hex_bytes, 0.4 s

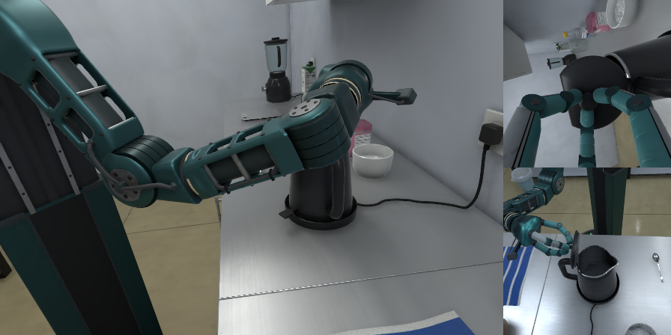R 141 141 541, 15 35 93, -62 76 -19, 18, tips 0 -16 151, 16 9 152, -15 9 152. Camera 436, -4 43 90, 100 10 0

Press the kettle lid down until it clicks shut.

7D67E686B6E49017A1FBD80081C7EE7D87E67E581F7E37E5
